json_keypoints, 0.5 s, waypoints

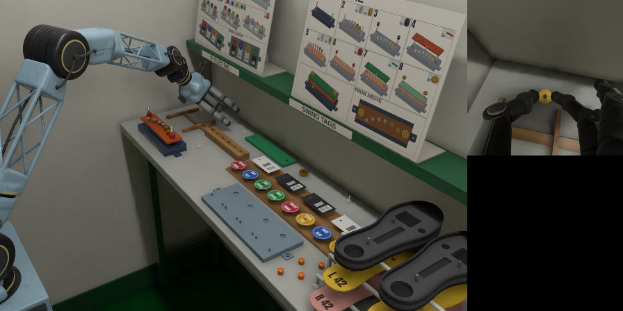R 932 335 48, 64 3 -77, 9 -100 3, 22, tips 0 -24 176, 30 99 175, 0 21 178, -30 109 170. Base. Camera 68 -1015 783, 50 70 -51, 81 -58 -1
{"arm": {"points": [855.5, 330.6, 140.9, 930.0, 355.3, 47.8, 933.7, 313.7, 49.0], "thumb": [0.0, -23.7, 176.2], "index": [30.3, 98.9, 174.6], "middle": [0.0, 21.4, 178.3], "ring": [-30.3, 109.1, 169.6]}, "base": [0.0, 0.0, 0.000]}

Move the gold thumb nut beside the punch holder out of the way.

{"arm": {"points": [763.3, 277.5, 183.9, 836.5, 281.5, 88.0, 834.2, 255.1, 88.8], "thumb": [0.0, -17.7, 174.2], "index": [30.3, 103.8, 171.3], "middle": [0.0, 11.3, 175.3], "ring": [-30.3, 112.0, 167.0]}, "base": [0.4, 0.0, 0.000]}
